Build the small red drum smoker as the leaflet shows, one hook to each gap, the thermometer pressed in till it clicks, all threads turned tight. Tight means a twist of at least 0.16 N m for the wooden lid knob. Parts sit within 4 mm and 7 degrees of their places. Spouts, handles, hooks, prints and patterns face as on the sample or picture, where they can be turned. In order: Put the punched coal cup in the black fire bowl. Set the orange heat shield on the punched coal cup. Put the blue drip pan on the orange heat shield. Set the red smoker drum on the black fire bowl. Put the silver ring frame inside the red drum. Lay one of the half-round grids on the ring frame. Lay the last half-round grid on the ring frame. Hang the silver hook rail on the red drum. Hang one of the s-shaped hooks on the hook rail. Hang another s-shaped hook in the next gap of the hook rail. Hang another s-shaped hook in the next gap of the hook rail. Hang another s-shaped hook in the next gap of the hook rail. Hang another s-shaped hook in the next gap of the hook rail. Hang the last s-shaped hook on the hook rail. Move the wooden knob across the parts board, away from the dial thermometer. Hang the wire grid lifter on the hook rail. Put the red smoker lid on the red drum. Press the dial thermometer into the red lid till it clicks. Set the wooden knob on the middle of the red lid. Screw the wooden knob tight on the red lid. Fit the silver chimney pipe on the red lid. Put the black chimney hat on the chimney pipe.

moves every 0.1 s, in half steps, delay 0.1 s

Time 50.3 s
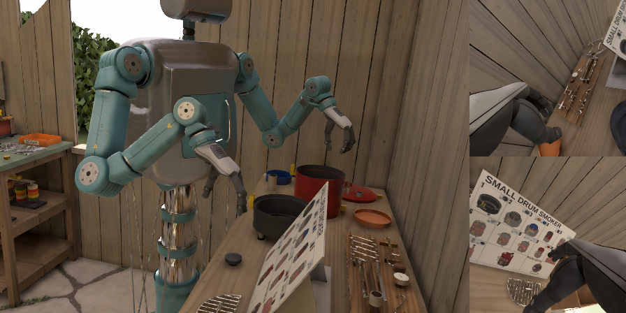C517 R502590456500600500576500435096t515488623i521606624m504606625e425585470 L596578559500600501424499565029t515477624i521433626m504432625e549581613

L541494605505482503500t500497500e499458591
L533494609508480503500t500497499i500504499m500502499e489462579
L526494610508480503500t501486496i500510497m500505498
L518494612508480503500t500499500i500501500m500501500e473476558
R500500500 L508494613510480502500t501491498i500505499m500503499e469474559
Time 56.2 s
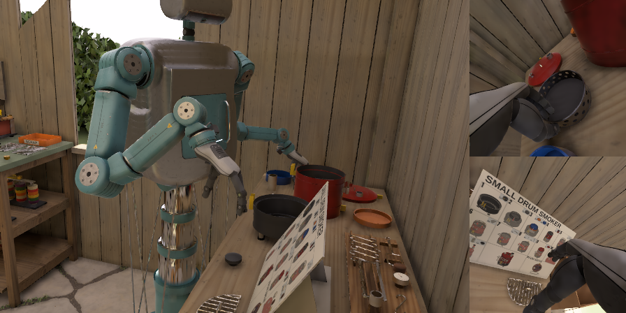C517 R502590456500600500576500435096t515488623i521606624m504606625e426585470 L587645666500600500400500508021t515471624i521436626m504435625e501582640

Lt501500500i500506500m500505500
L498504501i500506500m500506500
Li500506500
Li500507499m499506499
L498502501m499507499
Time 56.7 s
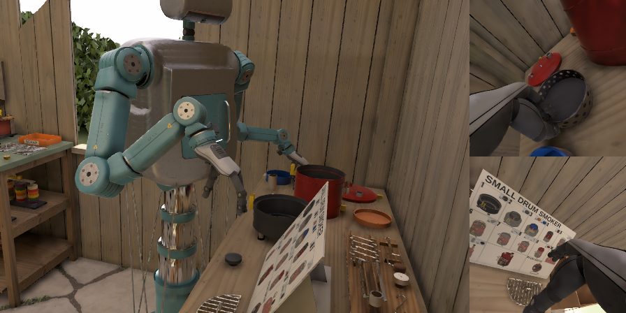C517 R502590456500600500576500435096t515488623i521606624m504606625e426585470 L588646666500600500400500509015t514473625i521445626m505440626e502582640

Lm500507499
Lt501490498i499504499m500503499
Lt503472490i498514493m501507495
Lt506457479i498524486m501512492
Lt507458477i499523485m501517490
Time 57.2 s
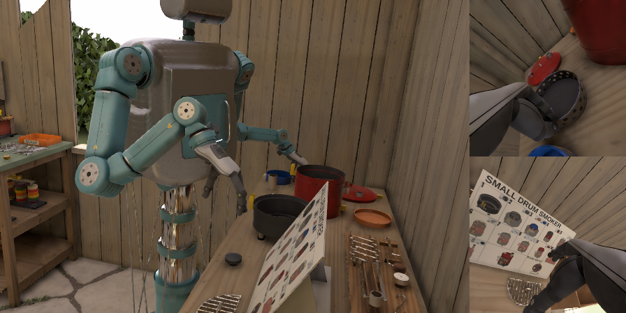C517 R502590456500600500576500435096t515488623i521606624m504606625e426585470 L587646666500600500400500508004t514468624i520454624m504444626e502582640

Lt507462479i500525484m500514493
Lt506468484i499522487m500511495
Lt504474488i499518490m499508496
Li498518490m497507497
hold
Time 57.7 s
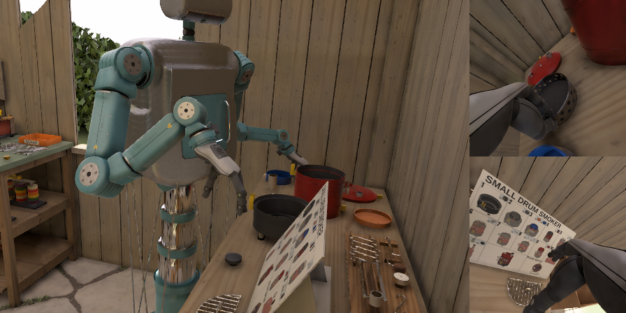C517 R502590456500600500576500435096t515488623i521606624m504606625e426585470 L588646666500600500400500508000t514464623i520454623m506448624e502582640

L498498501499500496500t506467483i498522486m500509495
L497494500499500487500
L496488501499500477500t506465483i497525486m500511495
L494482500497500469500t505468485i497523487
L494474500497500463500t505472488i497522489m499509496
